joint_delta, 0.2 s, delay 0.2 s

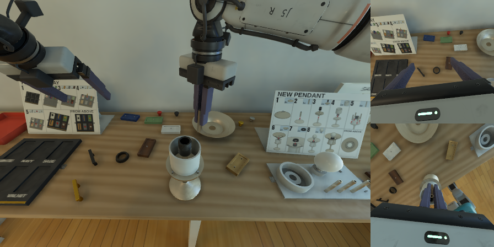R joints 114 16 -92 79 -68 99 110, 470 -46 299, 0 0 -100, -71 -70 0, 10. L joints 127 62 -102 110 -95 83 54, 533 312 342, 57 6 -82, 10 -99 0, 120. Torso joints 397. Base. Head 0 39. Camera 156 0 537, 78 0 -63, 0 -100 0

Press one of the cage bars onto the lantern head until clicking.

R457513476554467446526490 B500500500
